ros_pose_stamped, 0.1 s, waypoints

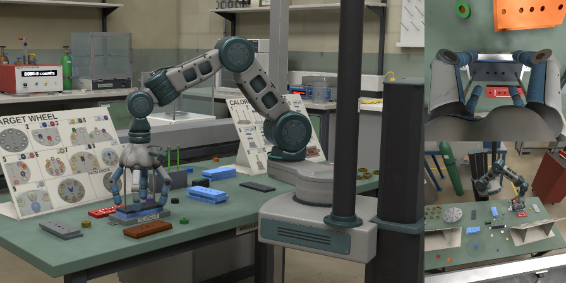R 493 226 912, 0 0 -100, 86 52 0, 100, tips 0 -59 157, 59 0 157, 0 60 157, -59 0 157. Base. Camera -549 1473 1342, 54 -83 -16, -84 -55 1
pose: {position: {x: 0.4933, y: 0.2260, z: 0.9122}, orientation: {x: 0.491, y: 0.871, z: 0.000, w: 0.000}}
gripper: {position: 0.0998}
thumb: {thumb_x: 0.0000, thumb_y: -0.0588, thumb_z: 0.1575}
index: {index_x: 0.0590, index_y: 0.0000, index_z: 0.1572}
middle: {middle_x: 0.0000, middle_y: 0.0599, middle_z: 0.1574}
ring: {ring_x: -0.0591, ring_y: 0.0000, ring_z: 0.1571}
base: {forward: 0.0000, left: 0.0000, turn_left: 0.000}

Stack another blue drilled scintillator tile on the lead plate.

pose: {position: {x: 0.4934, y: 0.2260, z: 0.9609}, orientation: {x: 0.491, y: 0.871, z: 0.000, w: 0.000}}
gripper: {position: 0.1004}
thumb: {thumb_x: 0.0000, thumb_y: -0.0597, thumb_z: 0.1574}
index: {index_x: 0.0595, index_y: 0.0000, index_z: 0.1572}
middle: {middle_x: 0.0000, middle_y: 0.0597, middle_z: 0.1573}
ring: {ring_x: -0.0594, ring_y: 0.0000, ring_z: 0.1571}
base: {forward: 0.0003, left: 0.0000, turn_left: -0.001}
